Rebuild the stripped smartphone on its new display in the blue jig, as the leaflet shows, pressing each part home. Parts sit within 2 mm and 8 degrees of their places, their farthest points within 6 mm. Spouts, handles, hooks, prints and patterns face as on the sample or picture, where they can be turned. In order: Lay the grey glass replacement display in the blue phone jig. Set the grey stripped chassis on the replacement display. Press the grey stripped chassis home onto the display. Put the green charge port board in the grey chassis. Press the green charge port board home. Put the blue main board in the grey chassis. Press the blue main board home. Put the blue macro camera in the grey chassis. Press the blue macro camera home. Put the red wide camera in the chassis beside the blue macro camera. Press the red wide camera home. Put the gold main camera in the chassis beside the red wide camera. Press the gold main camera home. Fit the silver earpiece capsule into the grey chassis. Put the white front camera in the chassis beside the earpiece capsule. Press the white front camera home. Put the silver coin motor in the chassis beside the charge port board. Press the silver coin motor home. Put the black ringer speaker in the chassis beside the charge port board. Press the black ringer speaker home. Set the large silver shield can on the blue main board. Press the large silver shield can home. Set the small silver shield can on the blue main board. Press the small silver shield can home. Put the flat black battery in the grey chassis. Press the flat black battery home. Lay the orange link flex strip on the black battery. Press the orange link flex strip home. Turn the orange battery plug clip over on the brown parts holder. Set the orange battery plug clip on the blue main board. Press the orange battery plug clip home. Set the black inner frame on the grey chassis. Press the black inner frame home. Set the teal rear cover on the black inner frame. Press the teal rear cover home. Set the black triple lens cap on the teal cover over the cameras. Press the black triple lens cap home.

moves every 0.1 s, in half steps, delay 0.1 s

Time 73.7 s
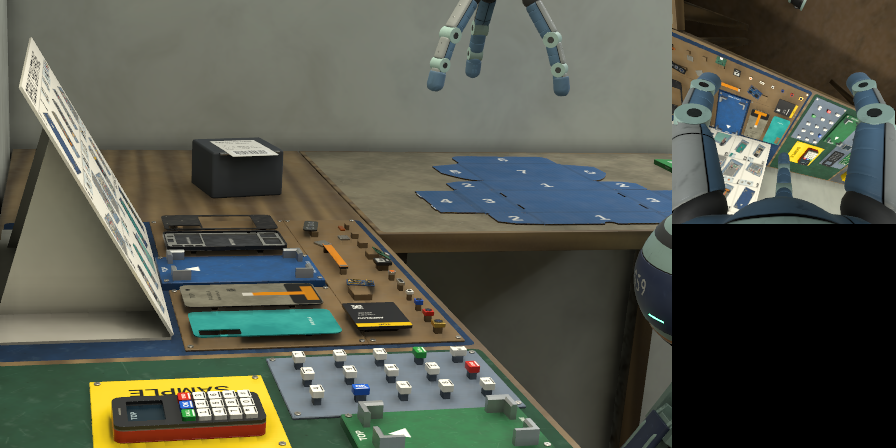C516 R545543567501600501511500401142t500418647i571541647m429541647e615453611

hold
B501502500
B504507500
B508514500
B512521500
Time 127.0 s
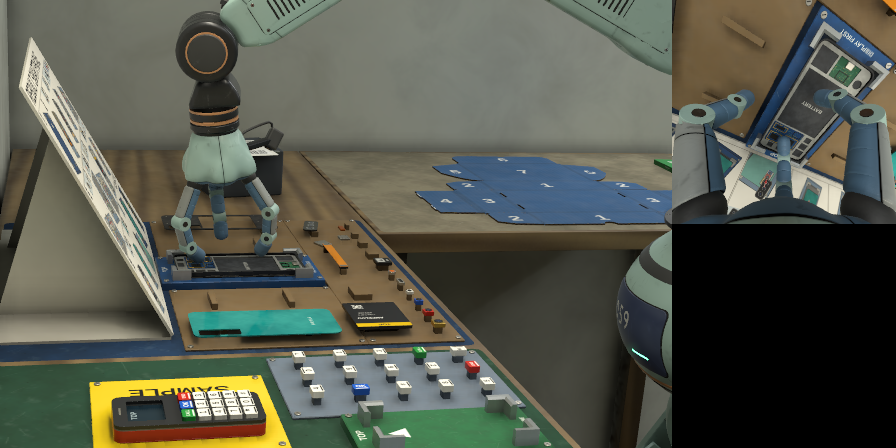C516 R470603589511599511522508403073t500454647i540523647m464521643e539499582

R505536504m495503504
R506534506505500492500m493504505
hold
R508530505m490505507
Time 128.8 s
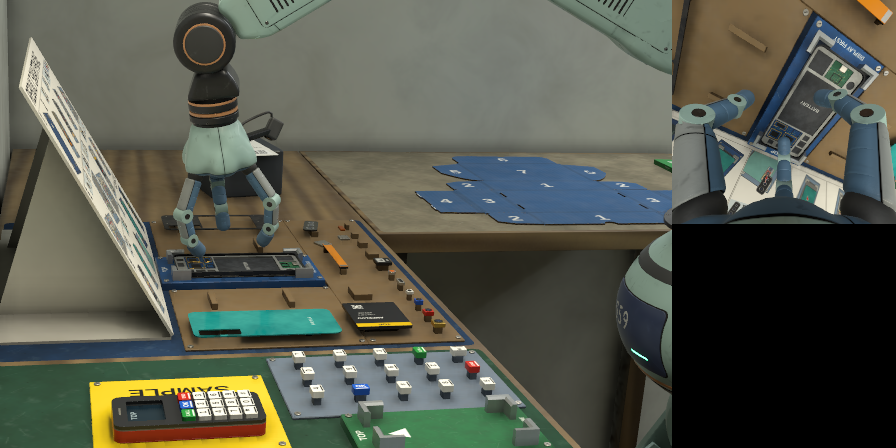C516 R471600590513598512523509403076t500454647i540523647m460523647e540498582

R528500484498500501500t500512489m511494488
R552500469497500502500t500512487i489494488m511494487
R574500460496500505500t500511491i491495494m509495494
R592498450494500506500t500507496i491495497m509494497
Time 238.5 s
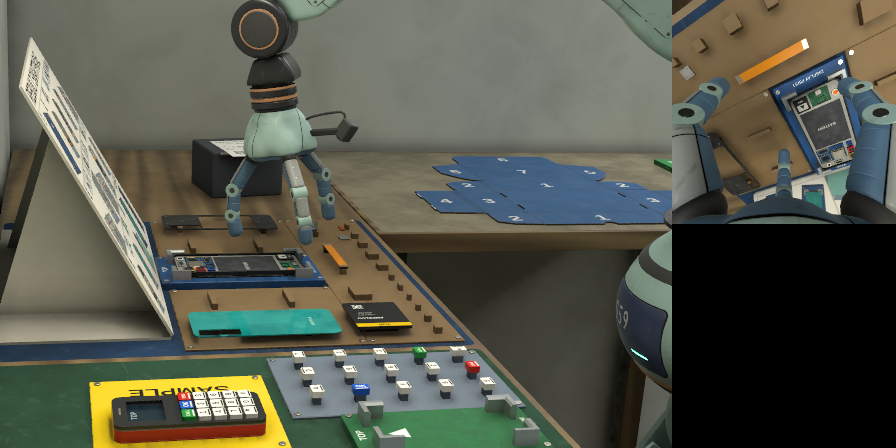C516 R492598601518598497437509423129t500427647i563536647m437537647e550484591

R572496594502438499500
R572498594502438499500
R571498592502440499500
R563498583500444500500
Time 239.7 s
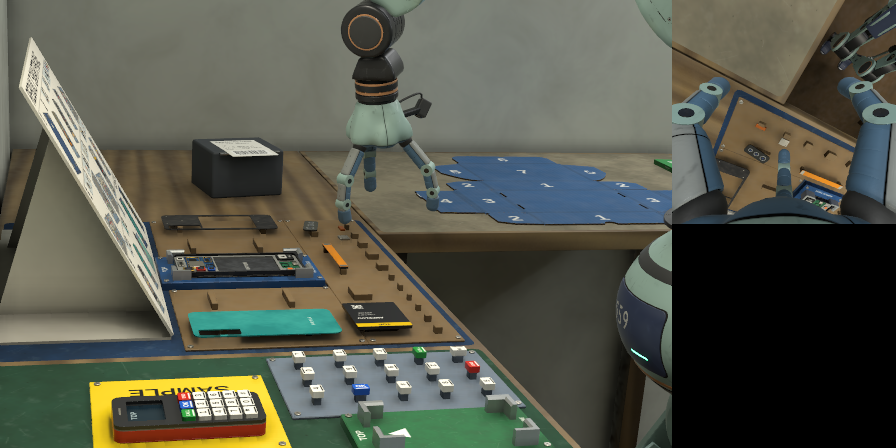C516 R522599640513599511521508403129t500427647i563536647m437537647e565472604

hold
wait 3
R500510500
R500520500
R500524500499500503500
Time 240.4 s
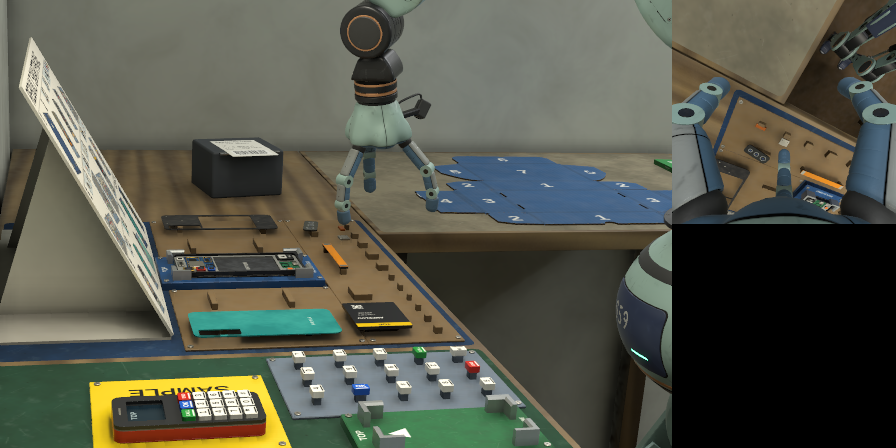C516 R522600640513599511521508402129t500427647i563536647m437537647e564473605

R500520500
R500514500
R500510500
R501506497
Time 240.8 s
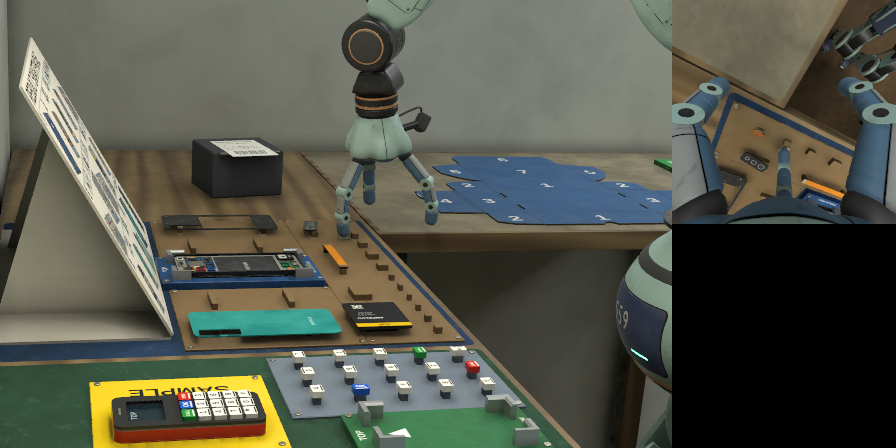C516 R522604640512599511521508402129t500427647i563536647m438537646e562474606

R502506496
R501506494m499500500
R501504494
R501502494m499502500
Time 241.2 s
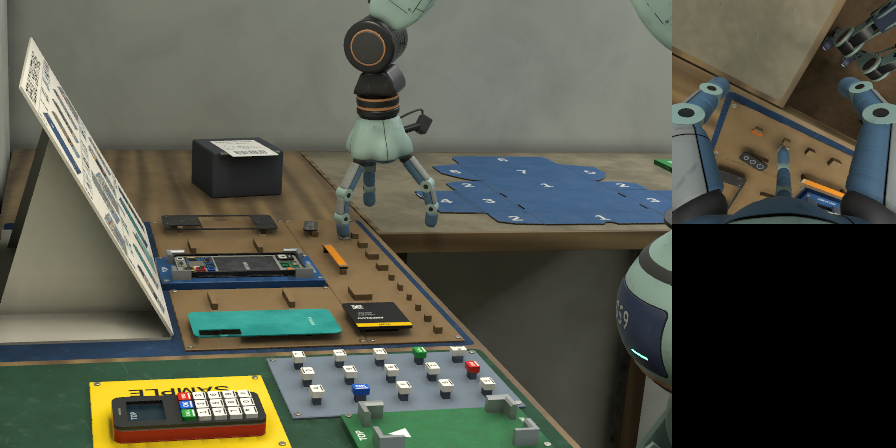C516 R522604639511599510520508402128t500427647i563536647m438535646e563474605

R501500497
R502492499m499502500
R500488500
R500490500
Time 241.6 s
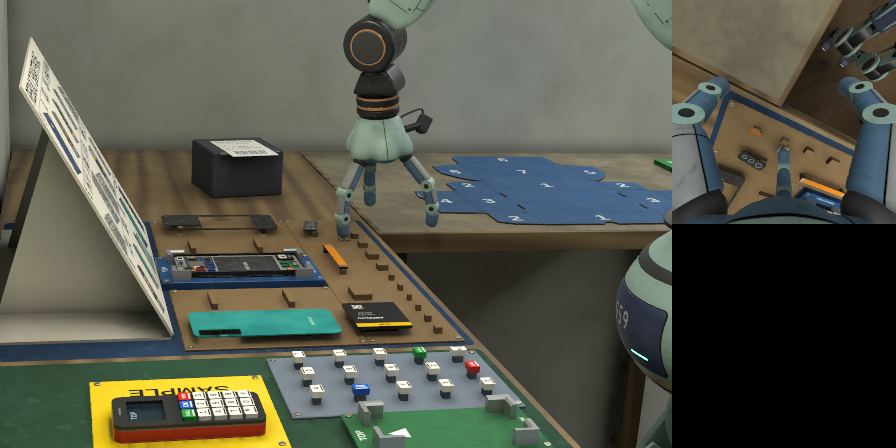C516 R522603638511599511520508402130t500427647i563536647m436537646e563473605

Rm501500500
hold
hold
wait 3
R500496500t500512500i489494500m511493500
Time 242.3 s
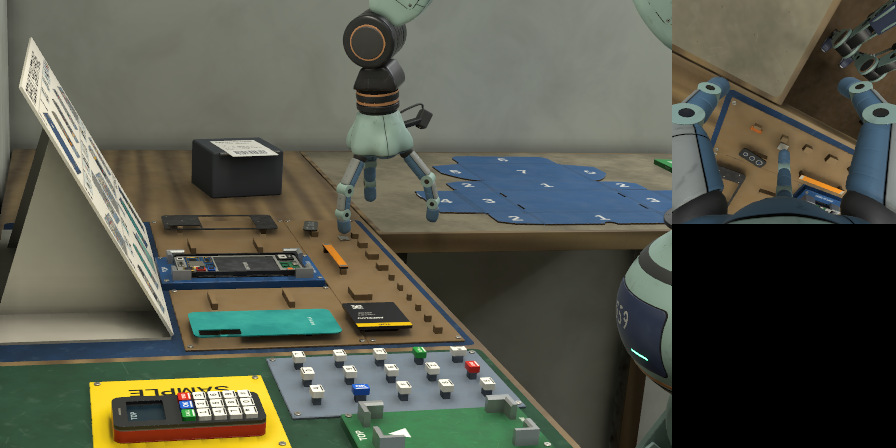C516 R522602638512599511521508402130t500427647i563536647m437537646e563473604

R499494498
R495496496498500501500i490494500m510494500
R493498493t500505500i490494500m511494500
R488498489497498502500t500504500i489494500m511494500
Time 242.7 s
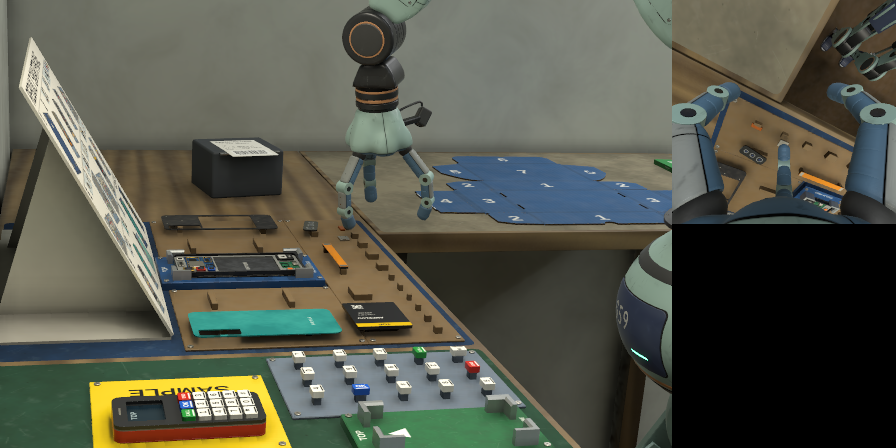C516 R522601638511599510520508402105t500439647i552530647m448530646e564473604

R481498486496498505500t500505500i490494500m511494500
R479500482494500506500t500507500i490494498m510494498
R478502481494500506500t500508500i490494494m510494494
R478500481494498506500t500509499i490494490m510494490
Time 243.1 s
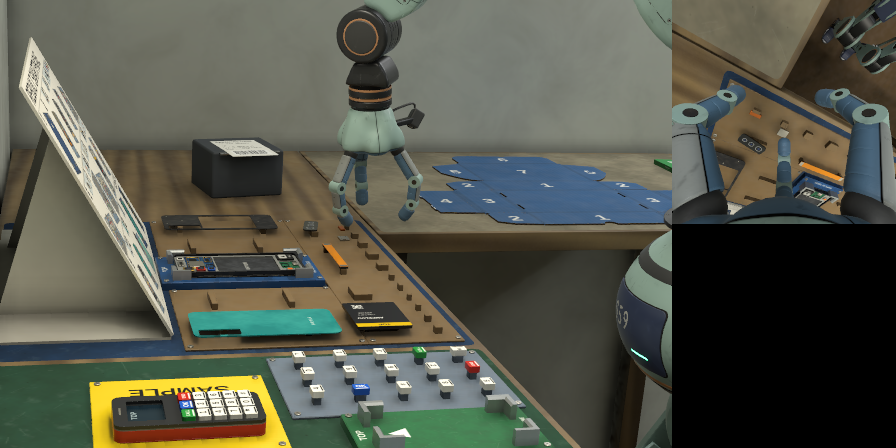C516 R518601634508599507521505402081t500445647i539523646m461523645e563473603

R478500481494498506500t500509499i489494488m511493488
R478500481494500506500t500512494i490494492m510494492
R478500481494500506500t500512491i490494496m510494496
R478500481494498506500t500512488i491495498m509495498
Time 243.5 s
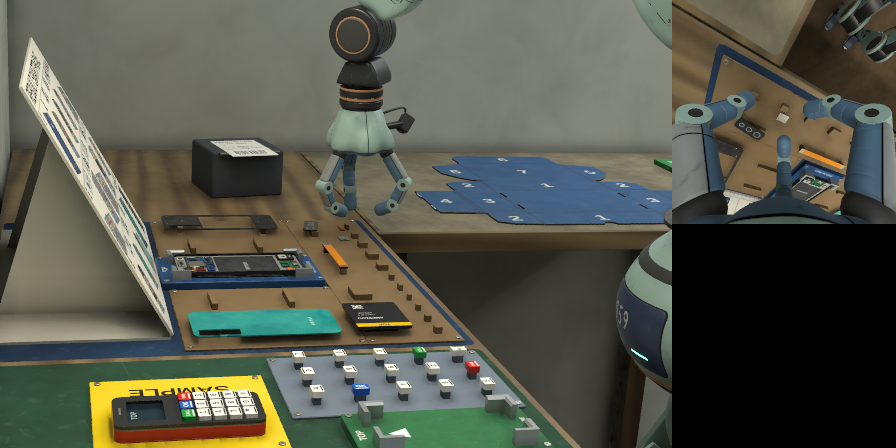C516 R512601629503600503522502402048t500461642i525514633m475514633e562473602

R480500484496498505500t500512491i493496499m507496499
R486506490498500504500t500509495i495497500m505497500
R493514493t500507498i496498500m504498500
R498518497498500501500t500505500i497498500
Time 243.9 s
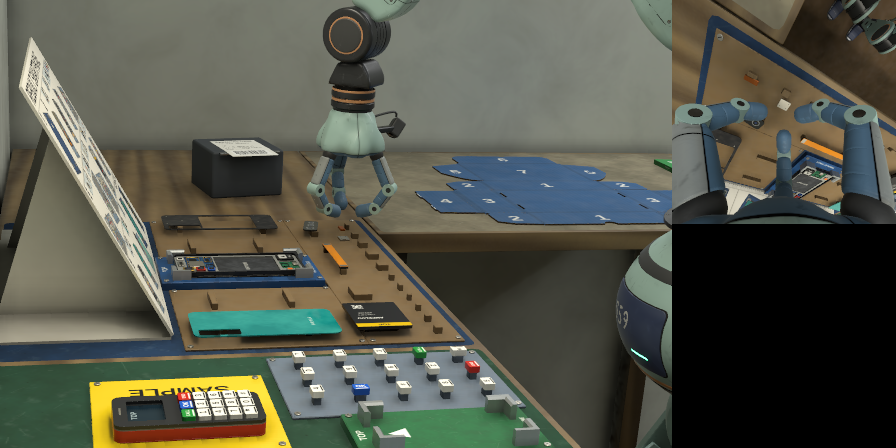C516 R509602627500600501522501402030t500473633i518510633m482510633e561474602

R499518498t500504500m502499500
Rt500507500
R500504500
Rt500501500i499500500
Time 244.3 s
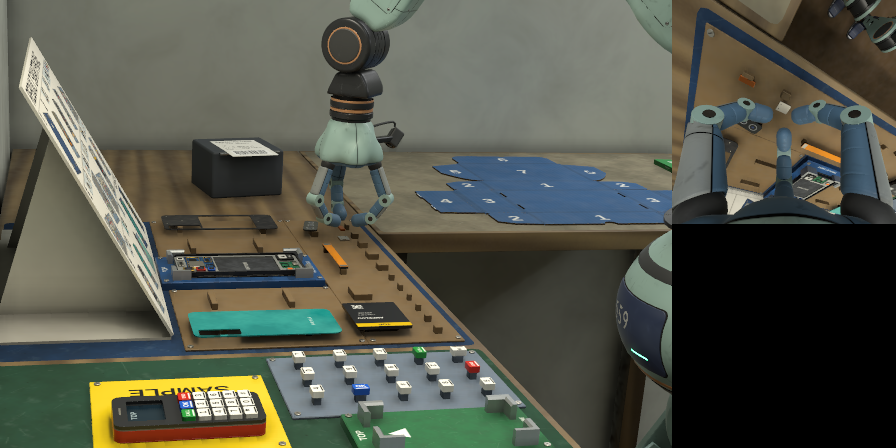C516 R509605626500600500522500402022t500479633i516509633m484509633e560476603

Rt500502498i494497497m505497497
Rt500500499i499500500m501500500
Rt500504498i496498497m505497497
Rt500501501i503501501m498501501
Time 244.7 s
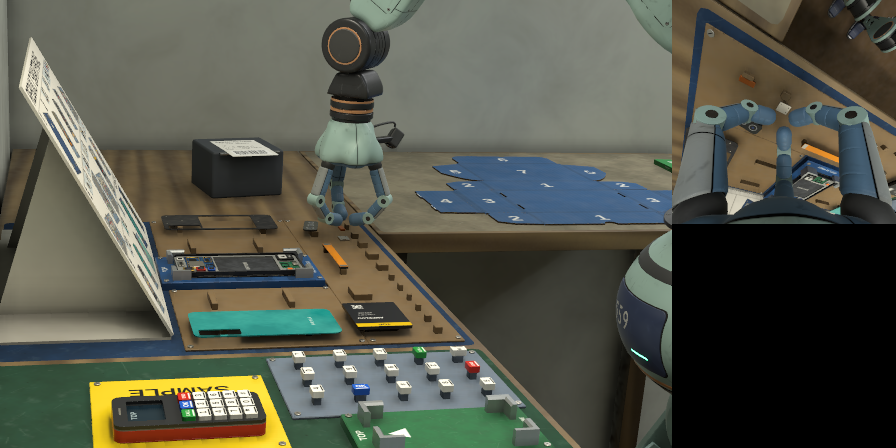C516 R509605626500600500522500402017t500481631i513507631m487508632e560476603

hold
hold
R500506500
R501512502
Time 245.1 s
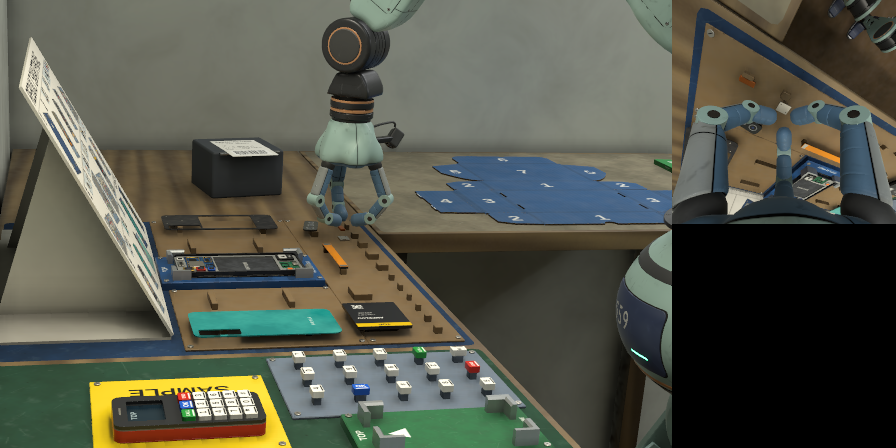C516 R509605626500600500522500402018t500482632i515508632m486508632e560476603

R501518502
R500520500499500498500
R500518500
R500512500
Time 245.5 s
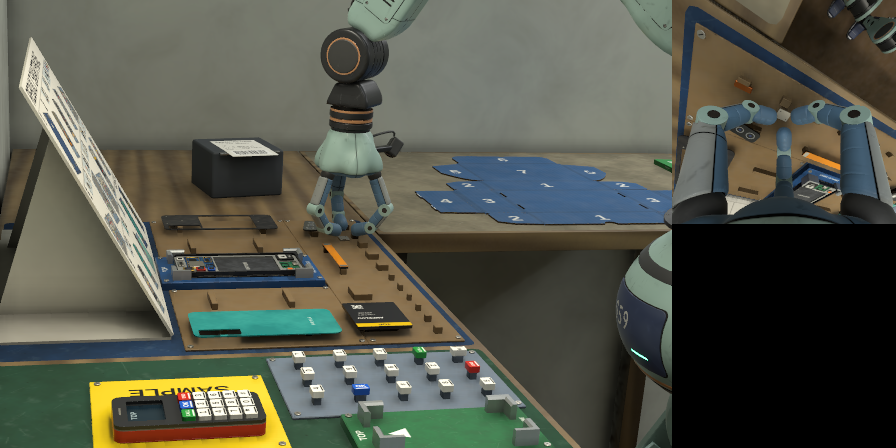C516 R509609627501600500522500403019t500482632i515508632m485508632e557478604

R500508500
R500506500
hold
hold
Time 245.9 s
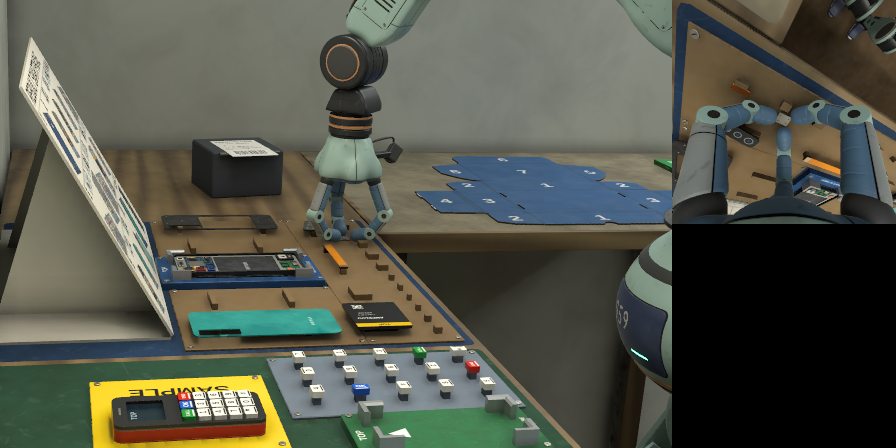C516 R509611627501600500522500403019t500482632i515508632m485508632e557479604

hold
Rt500505500i496498500m504498500
hold
Rt500505500m504498500
Rt500502500m502499500
Rt500501498i497499498m503498498
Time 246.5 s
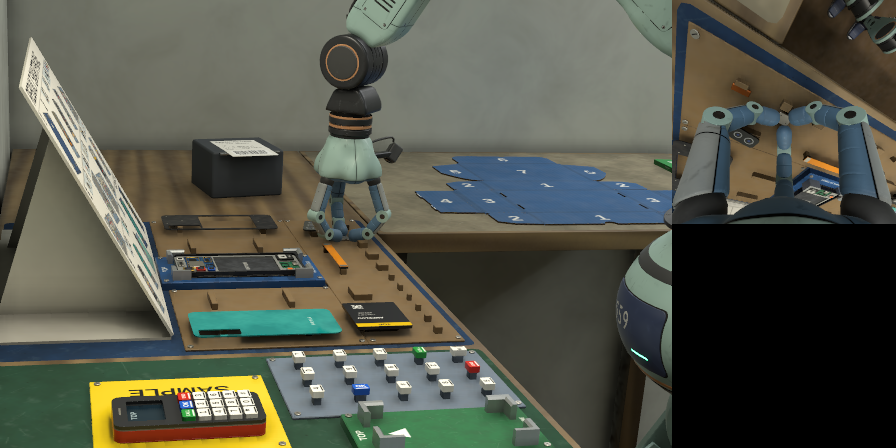C516 R509610627501600500522500403013t500486633i513507633m488507633e557479604

hold
hold
hold
R500490500
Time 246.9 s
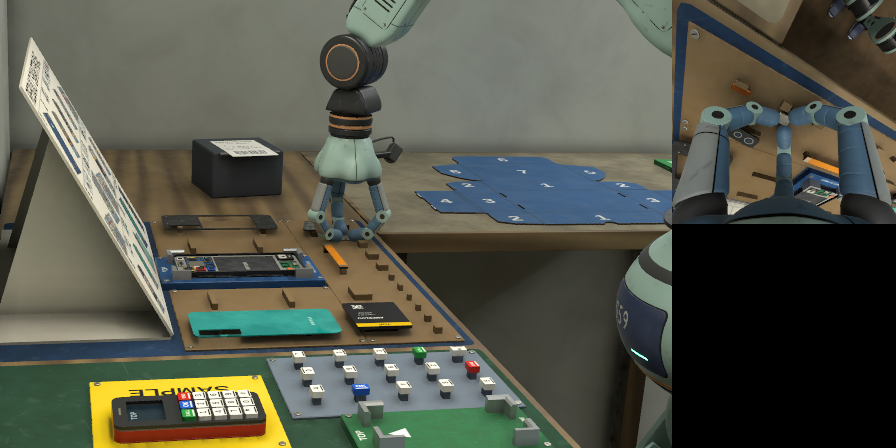C516 R509610627501600500522500403013t500486632i513507633m488507633e557479604

R499480498
R495470496
R489468490
R468476473
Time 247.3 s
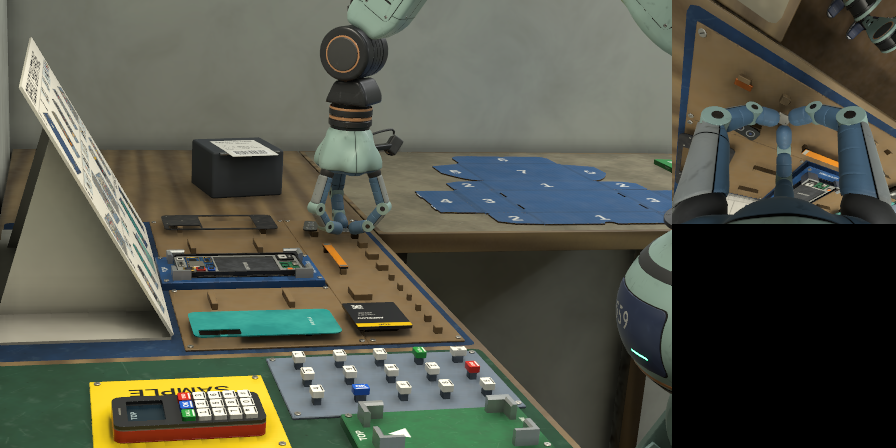C516 R508606626501600500522500402013t500486632i513507633m488507633e559476602

R447488455
R429496438
R418500429
R412500423
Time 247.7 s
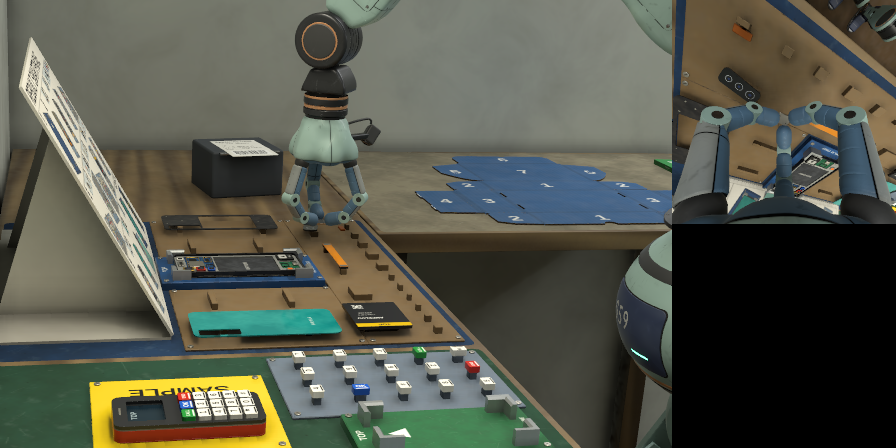C516 R495603615501600500522500403013t500486632i513507633m488507633e553480596

R410502420
R412502423
R414502425
R417500427
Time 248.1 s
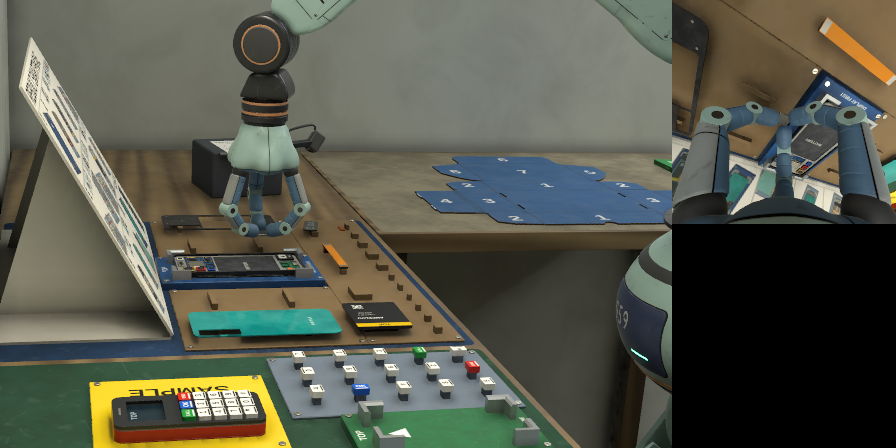C516 R478603600502600500522500402013t500486632i513507633m488507633e546488591

R423500433
R445502452
R467502471t500501500i497498498
R485500488
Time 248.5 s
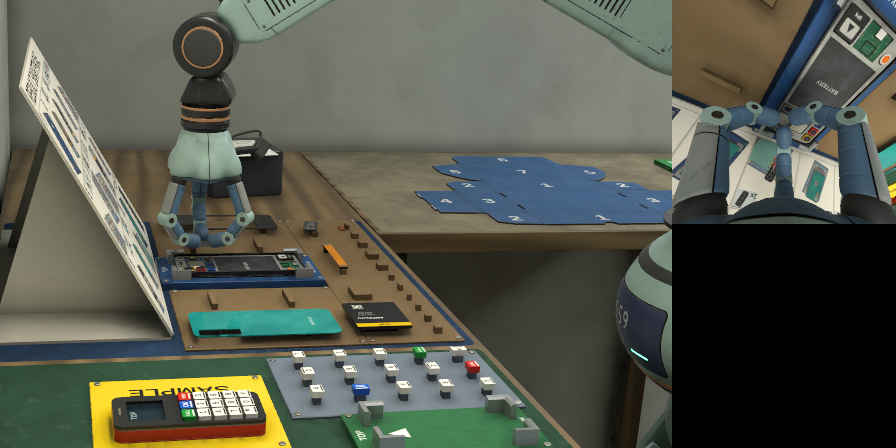C516 R463604586502600500522500402013t500486632i513507633m488507633e539500584

R495500496
hold
hold
hold
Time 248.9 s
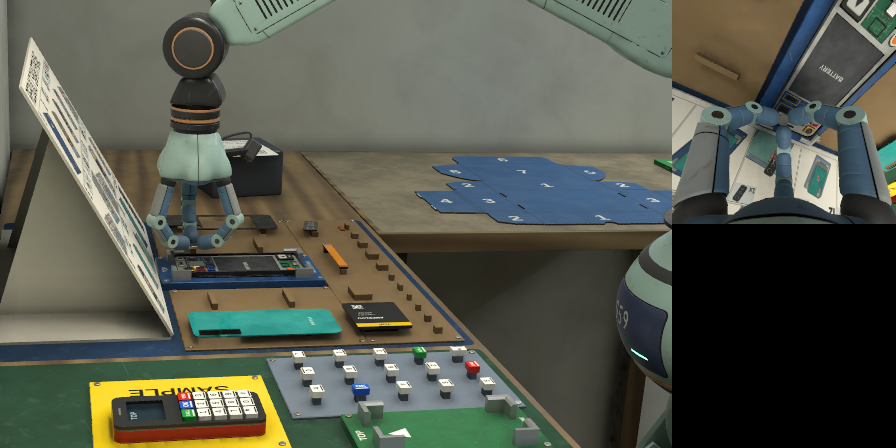C516 R460604585501600500522500402013t500485633i513506632m488507633e538502584

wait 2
R500504500
R500510500
R500512500
R500512500
